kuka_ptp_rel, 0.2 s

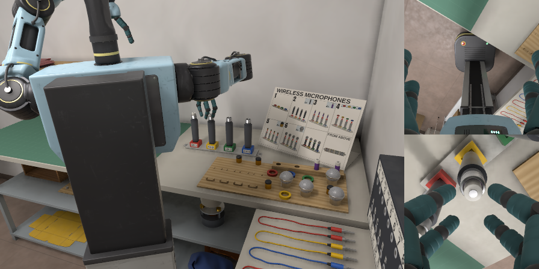R joints 86 42 -95 63 -89 83 1, 582 -316 968, -2 0 -100, -94 -34 2, 30, tips 18 -23 131, 19 23 131, -19 21 131, -19 -21 131. L joints 144 -1 -128 50 -28 104 -51, 482 38 1338, 0 0 -100, 0 -100 0, 112, tips 19 66 131, 19 -66 131, -19 -66 131, -19 66 131. Torso joints 764. Base. Camera -713 -133 1441, 91 -11 -40, -14 -99 -6

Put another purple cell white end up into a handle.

R: PTP_REL {A1 1.40, A2 0.93, A3 0.38, A4 1.26, A5 0.23, A6 1.60, A7 0.28}
R: GRIP(29.5)
L: PTP_REL {A1 0.06, A2 0.04, A3 0.01, A4 0.11, A5 0.01, A6 -0.03, A7 0.04}
